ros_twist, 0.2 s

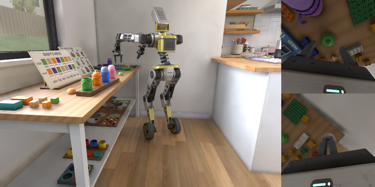R 600 58 918, 53 23 -82, 40 -92 0, 10. L 561 352 875, 0 0 -100, 34 -94 0, 80. Base. Camera -1692 979 1061, 89 -37 -26, -39 -92 0

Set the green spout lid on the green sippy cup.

right_twist: {linear: {x: 0.000, y: 0.000, z: 0.000}, angular: {x: 0.00, y: 0.00, z: 0.00}}
right_gripper: {position: 0.000}
left_twist: {linear: {x: -0.004, y: -0.003, z: -0.124}, angular: {x: 0.00, y: 0.00, z: 0.00}}
left_gripper: {position: 0.080}
cmd_vel: {linear: {x: 0.000, y: 0.000}, angular: {z: 0.00}}
